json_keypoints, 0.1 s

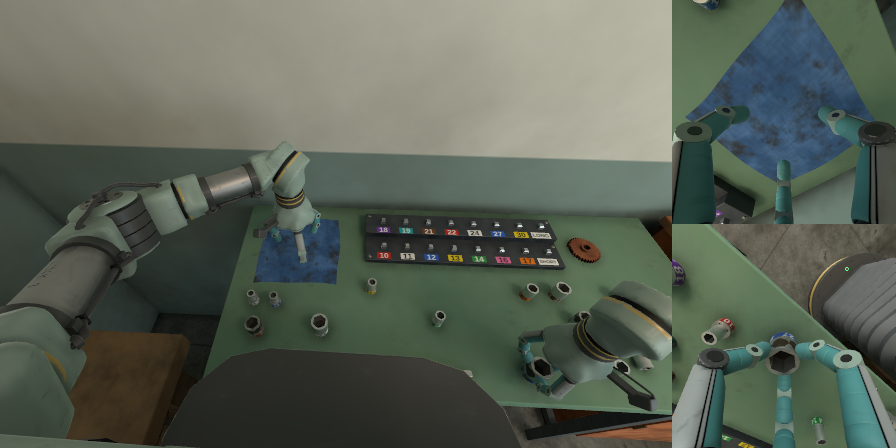R 274 -367 40, 0 0 -100, -19 98 -1, 30, tips 0 -24 144, 18 12 144, -20 12 144. L 538 125 36, 0 0 -100, 17 98 0, 88, tips 0 52 147, 45 -26 146, -45 -26 147. Base. Camera 102 3 645, 63 4 -77, 6 -100 0
{"right": {"points": [273.6, -366.1, 159.7, 278.8, -391.2, 39.8, 269.5, -342.0, 39.5], "thumb": [0.0, -24.2, 144.3], "index": [18.4, 11.7, 144.0], "middle": [-19.6, 11.9, 144.4]}, "left": {"points": [538.0, 125.0, 156.4, 547.2, 177.7, 36.2, 528.5, 71.7, 36.5], "thumb": [0.0, 51.9, 147.1], "index": [44.8, -25.6, 146.5], "middle": [-45.1, -26.1, 146.6]}, "base": [0.0, 0.0, 0.000]}

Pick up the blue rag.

{"right": {"points": [273.7, -365.8, 160.2, 277.6, -383.7, 40.3, 271.0, -349.0, 40.1], "thumb": [0.0, 11.1, 121.9], "index": [-20.6, -12.4, 107.4], "middle": [20.5, -13.7, 105.5]}, "left": {"points": [538.3, 125.9, 135.0, 547.0, 174.9, 14.9, 528.8, 76.5, 15.1], "thumb": [0.0, 48.9, 147.1], "index": [39.8, -23.6, 146.5], "middle": [-41.1, -23.1, 146.6]}}
